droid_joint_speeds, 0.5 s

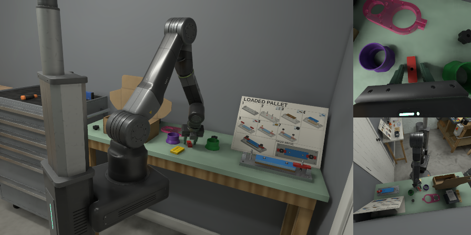R joints -8 43 102 59 24 83, 509 104 877, 31 39 -87, 79 -62 0, 43. Torso joints 499. Base. Camera -362 -682 1382, 66 69 -30, 73 -68 7

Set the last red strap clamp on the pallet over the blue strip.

[0.00, 0.00, 0.00, 0.00, 0.00, -0.01, 0.84, 0.000, 0.000, 0.000, 0.000]
